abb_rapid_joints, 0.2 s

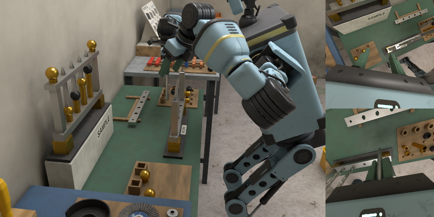R joints 123 32 -85 110 98 -97 78, 447 -109 236, 0 -1 -100, 1 -100 1, 16. L joints 151 85 -82 126 -67 91 -166, 381 339 396, 41 -29 -86, -57 -82 0, 56. Torso joints 406. Base. Camera 264 1279 718, 13 -89 -44, -99 -15 0
T_ROB_R: MoveAbsJ [123.3,31.6,-84.7,110.0,98.2,-96.7,78.5], vmax, fine, tool0;
T_ROB_R: g_MoveTo 15.5;
T_ROB_L: MoveAbsJ [150.7,84.7,-81.8,126.3,-67.1,91.2,-166.3], vmax, fine, tool0;
T_ROB_L: g_MoveTo 56.0;
Set_torso [405.6];
Set_base [0.0,0.0,0.0];

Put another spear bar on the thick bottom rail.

T_ROB_R: MoveAbsJ [124.2,24.8,-84.8,110.6,99.4,-95.5,85.7], vmax, fine, tool0;
T_ROB_R: g_MoveTo 0.4;
T_ROB_L: MoveAbsJ [150.5,84.8,-82.0,126.5,-67.2,91.1,-166.4], vmax, fine, tool0;
Set_torso [406.6];
Set_base [0.0,0.1,0.0];
